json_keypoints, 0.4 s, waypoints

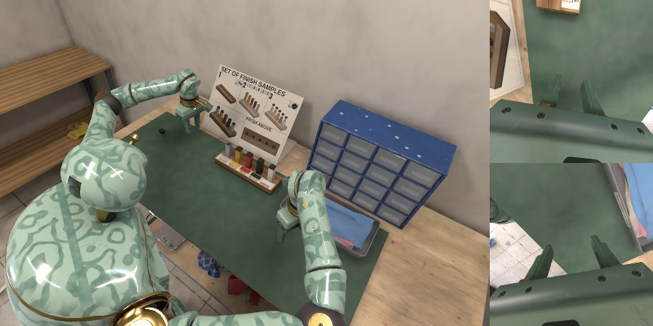R 505 -162 162, -1 0 -100, 100 0 -1, 66. L 471 427 138, 1 0 -100, -96 -27 -1, 35. Base. Camera 137 -433 884, 40 57 -72, 85 -53 5
{"right": {"points": [505.8, -162.2, 281.8, 462.0, -161.7, 162.1, 548.2, -162.1, 161.6]}, "left": {"points": [469.6, 427.1, 257.9, 444.2, 419.6, 137.6, 497.1, 434.3, 138.1]}, "base": [0.0, 0.0, 0.000]}

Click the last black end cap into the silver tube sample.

{"right": {"points": [505.7, -162.3, 281.8, 461.9, -161.9, 162.0, 548.2, -162.3, 161.5]}, "left": {"points": [403.6, 568.7, 223.2, 377.7, 562.0, 103.1, 430.9, 575.2, 103.4]}, "base": [0.0, -0.1, 0.000]}
